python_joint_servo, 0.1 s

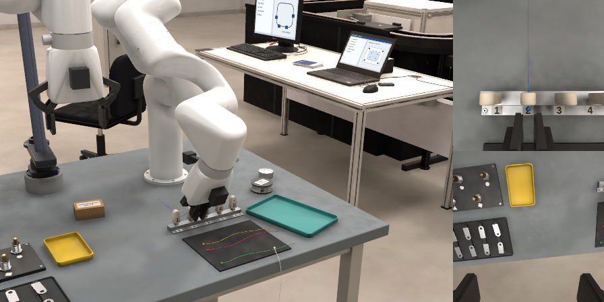R joints 30 9 12 91 -2 80 -139, 463 7 317, 0 0 -100, 0 100 0, 89. L joints -114 -34 115 126 33 74 165, 404 285 57, -47 -5 -88, -12 99 1, 10. Camera 1607 -226 678, -85 41 -34, 43 90 2
right.servo_j([0.516, 0.163, 0.201, 1.591, -0.033, 1.392, -2.421])
right.gripper.move(0.089)
left.servo_j([-1.992, -0.585, 2.008, 2.199, 0.574, 1.297, 2.881])
left.gripper.move(0.010)

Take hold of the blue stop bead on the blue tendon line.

left.servo_j([-1.986, -0.587, 2.012, 2.220, 0.585, 1.275, 2.874])
